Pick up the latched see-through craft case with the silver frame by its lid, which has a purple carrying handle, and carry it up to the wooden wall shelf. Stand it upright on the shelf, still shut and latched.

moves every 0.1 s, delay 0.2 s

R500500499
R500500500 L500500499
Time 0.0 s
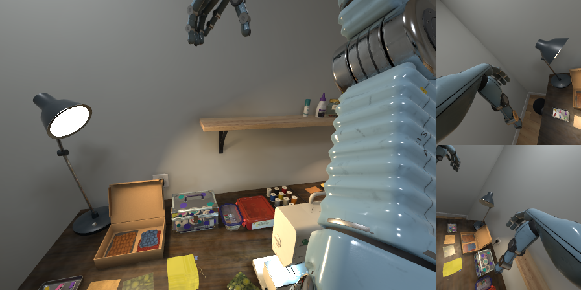C519 R495475357500600500416500555108t516523626i525655627m507655627r489656622l472656603e550494312 L385498306500600500584500445108t516477626i525345627m506345627r489344622l472344603e416497224

R502501503500502500500
R504503506500505500500
R507506511499508500500
R510509517499510500500e508505501
R511512521499513500500e510506501
R513515524499515500500e511509502
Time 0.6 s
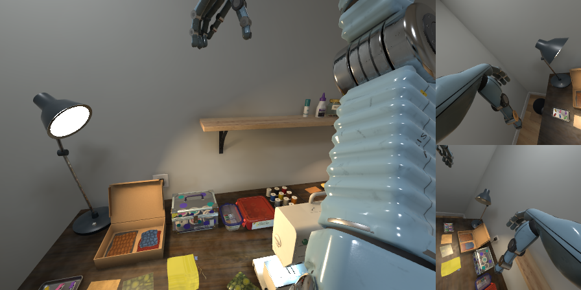C519 R497477360500600499420500560108t516523626i525655627m507655627r489656622l472656603e551495312 L385498306500600500584500445108t516477626i525345627m506345627r489344622l472344603e416497224

R514519528500516500500e512511504
R514524531500517500500e512513505
R513527532500518500500e512515506
R510530533500517500500e511516508
R506533533501516500500e510516509
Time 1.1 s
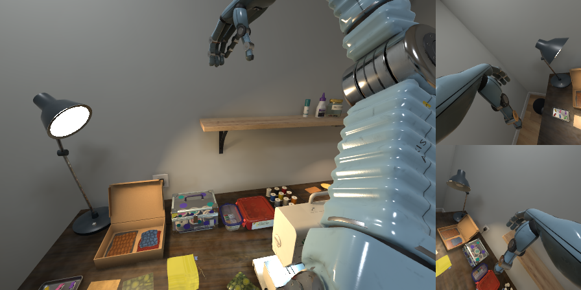C519 R504486375499600498440501580108t516523626i525655627m507655627r489656622l472656603e557500314 L385498306500600500584500445108t516477626i525345627m506345627r489344622l472344603e416497223

R502537532501515500500e508518510 L500500500
R496539529502513500500e506518511
R490539526503510499500e504518511
R483539522503507499500e501517512
R477538517504505500500e499516512
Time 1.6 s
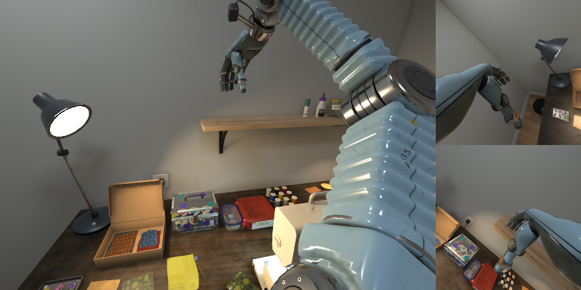C519 R506505393498600500467500594108t516523626i525655627m507655627r489656622l472656603e562509319 L385498306500600500584500445108t516477626i525345627m506345627r489344622l472344603e416497224

R472536512504503500500e497514511
R468534507504501500500e495512511
R465531503505499501500e494511511
R464527498505497501500e494509509
R465524494504495501500e493507508
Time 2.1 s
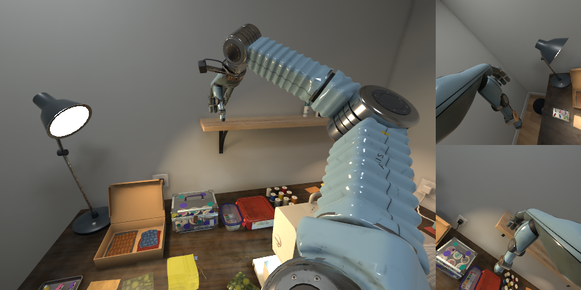C519 R493526402499600507475493597108t516523626i525655627m507655627r489656622l472656603e561517326 L386498306500600500584500445108t516477626i525345627m506345627r489344622l472344603e416497224

R467522492503495501500
R470518491503495502500
R475515490502495502500
R480511491502496501500
R486507493502497501500
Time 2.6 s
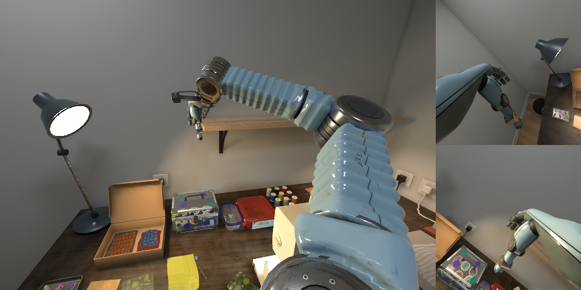C519 R474538399496599514468485594108t516523626i525655627m507655627r489656622l472656603e557520330 L386498306500600500584500445108t516477626i525345627m506345627r489344622l472344603e416497224

R491504495
hold
R499500499
hold
hold
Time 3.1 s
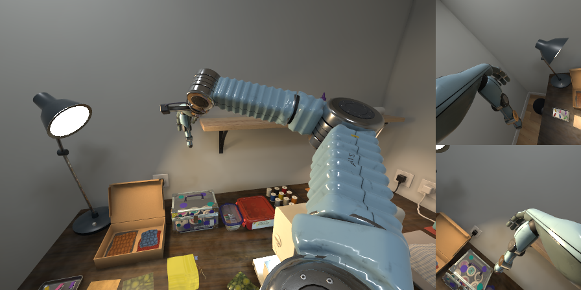C519 R467542396494598516464482592108t516523626i525655627m507655627r489656622l472656603e555521331 L386498306500600500584500445108t516477626i525345627m506345627r489344622l472344603e416497224

R501507502t500502500i500498500m500498500r500498500l500499501
R502515507t500508502i500488500m500488500r500488500l500492503
R502527513t500510502i500488500m500488500r500488500l500491503
R502537518t500510500i500488500m500488500r500488500l500488501
R503545520t500512500i500488500m500488500r500488500l500489499
R503548521t500510499i500488500m500488500r500488500l500489499
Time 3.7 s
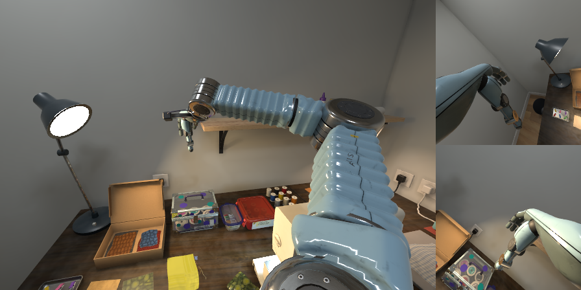C519 R468549400494598516464483592099t516529628i525645627m506645627r489646622l472648607e555522331 L386498306500600500584500445108t516477626i525345627m506345627r489344622l472344603e416497224

R502549521t500508499i500488500m500488500r500488500l500489500
R502550520t500506499i500488500m500488500r500488500l500488500
R501550519t500508500i500488500m500488500r500488500l500488500
R501550518t500511500i500489500m500488500r500489500l500490500
R500551516t500511500i500495500m500495500r500495500l500495500
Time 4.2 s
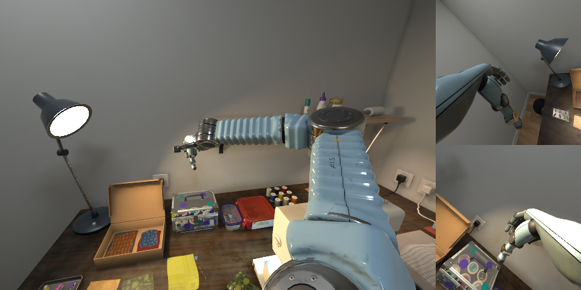C519 R469575411494599516464483592068t516542628i525626627m506627627r489627622l472629606e553526334 L386498306500600500584500445108t516477626i525345627m506345627r489344622l472344603e416497224

R499550513t500512499i500496500m500496500r500496500l500497500
R499544509t500504500i500499500m500499500
R498536507t500504500i500495500m500497500
R498526504t500505500i500499500m500499500
R499517502500500500500i500497500m500499500e493505503
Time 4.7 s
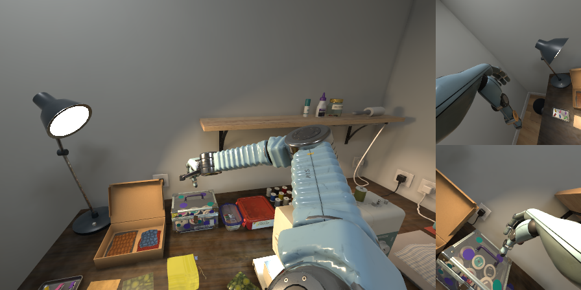C519 R469601419494599516464483592041t516558627i525616627m506616627r489616622l472619606e546537340 L386498306500600500584500445108t516477626i525345627m506345627r489344622l472344603e416497224

R500507501t500512499i499494499m500497499e497501501
Rt500500499i500501500m500500499
Rt500499499i500504500m500501500
Rt500496500
hold
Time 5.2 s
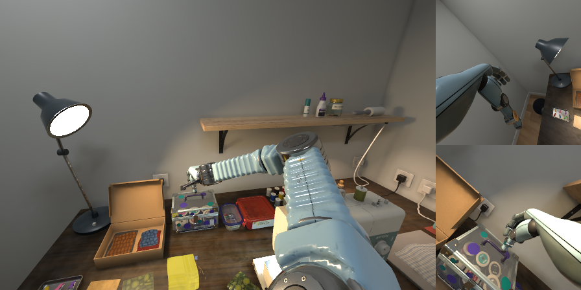C519 R468610421494599516464483592029t516567627i524610627m506613627r489616622l472619606e544540341 L386498306500600500584500445108t516477626i525345627m506345627r489344622l472344603e416496224

hold
hold
R500499499
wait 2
R499506500
R499513501t500505499i500495500m500495500r500495500l500495500
R498520502
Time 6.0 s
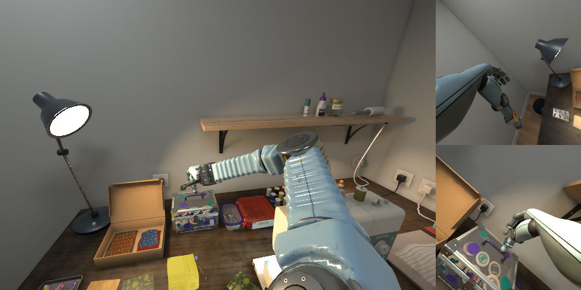C519 R468609420494599516464483592036t516563627i525615627m506615627r489616622l472619606e544540341 L386498306500600500584500445108t516477626i525345627m506345627r489344622l472344603e416496224

R499523502i500495500l500496500
R498521502501500500500t500504500
R499517502t500499500i501500500
R499513501t500500501i501500500
R500509500t500499500
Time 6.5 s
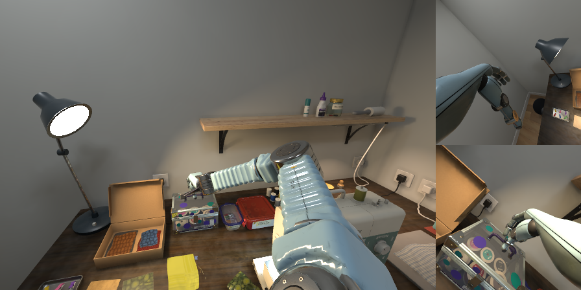C519 R467619422494598516464483591025t516568626i525610627m506610627r489611622l472614606e541547343 L386498306500600500584500445108t516477626i525345627m506345627r489344622l472344603e416496224

R500504500
R500501500i499500500
hold
Rt500501502i500495500m500495500r500495500l500495500
Rt500504500i500495500
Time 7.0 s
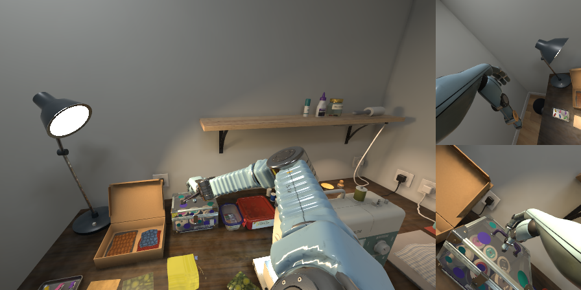C519 R467624422494598516463482591026t516568626i525610627m506610627r489611622l472614606e540550343 L386498306500600500584500445108t516477626i525345627m506345627r489344622l472344603e416496224

Rt500505499i500495500m500495500r500495500l500495500
Ri500495500m500495500r500495500l500495500
Ri500495500m500495500r500495500l500495500
Rt500500499i500495500m500495500r500495500l500495500
Rt500505499i500495500m500495500r500495500l500495500
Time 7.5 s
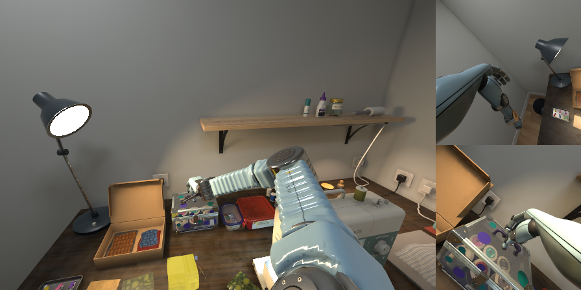C519 R467624422494598516464482591011t516575627i525603627m506603627r489604623l472606606e540550343 L386498306500600500584500445108t516477626i525345627m506345627r489344622l472344603e416496224

Rt500504500i500495500m500495500r500495500l500495500
Rt500504500i500495500m500495500r500495500l501494500
Rt500503500i500496500m500496500r500496500
hold
Ri499500500
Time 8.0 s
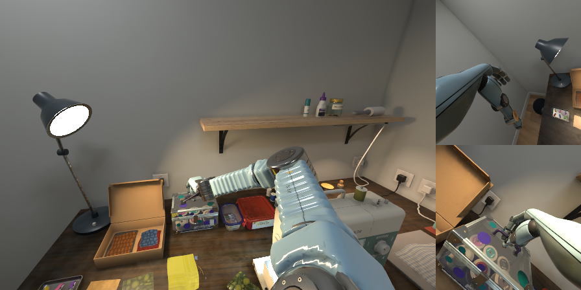C519 R467624422494598516464482591000t516578626i525595627m506595627r489596622l472598606e540550343 L386498306500600500584500445108t516477626i525345627m506345627r489344622l472344603e416496224

R500498499t500502499i499498499r500495500l500496500
R500495499t500508497i499495498m500498499
R500491499t501515494i498490497m500496499r500498499l500501500
R500483499t502520491i498487495m500494498r500496498l500499500 L500499498
R500475500
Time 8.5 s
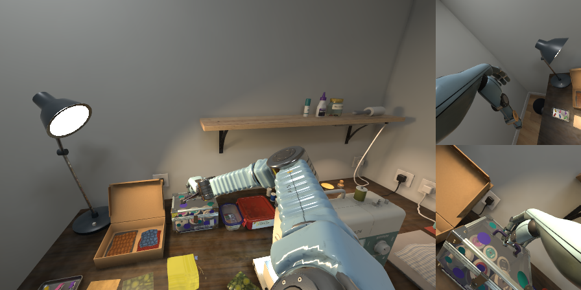C519 R467623422494599516464483591000t516582625i525593627m506593627r489592623l473593606e540550343 L386498306500600500584500445108t516477626i525345627m506345627r489344622l472344603e416496223

R500471498t502520490i497485495m499491498r500496498
R501469494t502521489i495485495m499490497
R502469490i494487495
R503472485i494489496r500496498
R504477481t502519490
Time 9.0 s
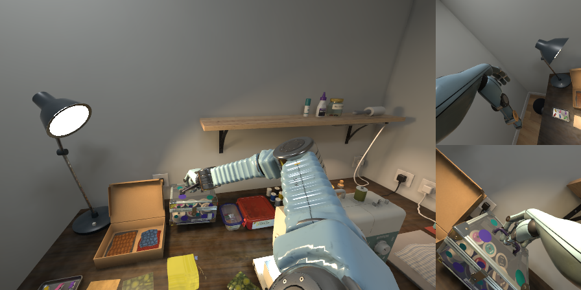C519 R467612421494598517464482591000t517586624i528588627m507591627r489594623l473593606e543543342 L386498306500600500584500445108t516477626i525345627m506345627r489344622l472344603e416496223

R504480479i494488495
R503485483
R503490488r500496498
R501494493i500485492r500497499
Rr500498500
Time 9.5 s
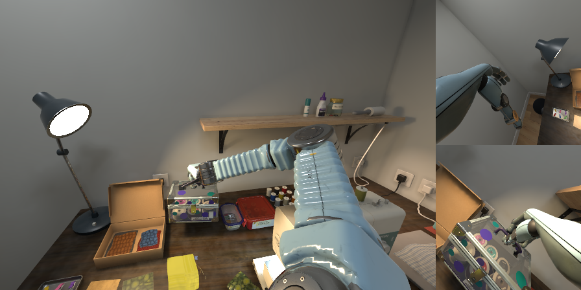C519 R469603412494598517464482591000t515586624i520592629m507591628r489591622l473593606e549535339 L386498306500600500584500445108t516477626i525345627m506345627r489344622l472344603e416496224

hold
Ri498486493
R502495498
R505492496r500496498
R508488492i494490495
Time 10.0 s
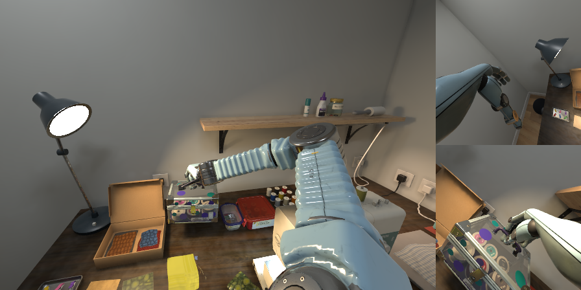C519 R469603411494598516464483592000t517587624i527589628m508591628r489591623l473593606e549535338 L386498306500600500584500445108t516477626i525345627m506345627r489344622l472344603e416496223

R514481487
R520472483501500500500
R524462482502500501500
R526454484503500501500
R524448488505500502500
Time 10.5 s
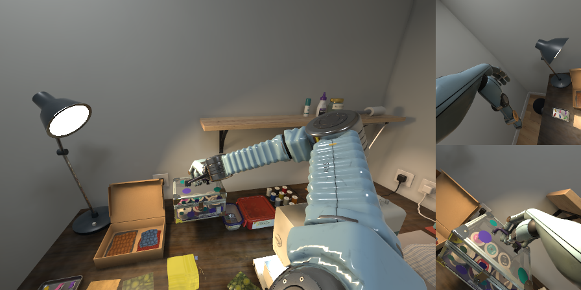C519 R477594405493598518464481591000t517587624i527589627m508591628r488591623l472593606e555527333 L386498306500600500584500445108t516477626i525345627m506345627r489344622l472344603e416496223

R521445492506500502500e521476470
R518444496506500502500
R517444500506500502500
R516443501507500503500
R516442500508500503500
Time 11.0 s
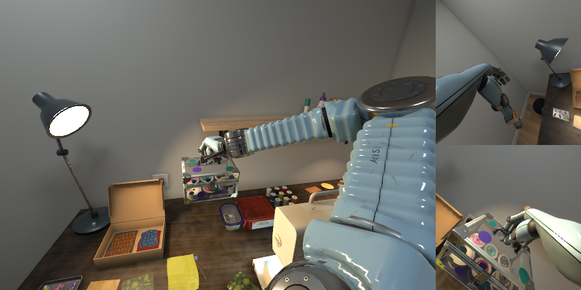C519 R488567402490596527464471589000t517587624i527589627m508591628r488591622l472593606e566513318 L385498306500600500584500445108t516477626i525345627m506345627r489344622l472344603e416496223

R516443500508500503500
R515443500508500503500
R515444500508500503500
R515444500508501503500e508498484
R516443501509501503500e512509492
